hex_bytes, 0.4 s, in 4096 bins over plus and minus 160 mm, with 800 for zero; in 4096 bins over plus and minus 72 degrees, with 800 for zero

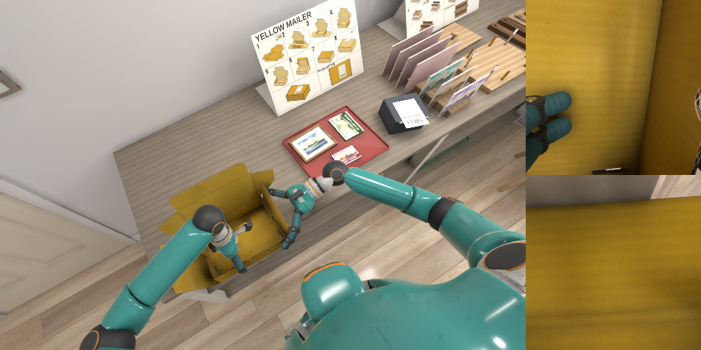R -59 743 242, -82 37 -44, 47 -1 -88, 126, tips 0 -98 129, 12 87 138, -12 88 137. L -160 784 149, 9 98 -15, 48 -18 -86, 70, tips 0 45 145, 12 -41 145, -12 -42 145. Base. Camera 1609, -9 88 47, 99 11 0

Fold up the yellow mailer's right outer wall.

8407FC7FE8008008000008008008008007EB80C8007E78128008008008008008008FA800800800800800800800800800800800800
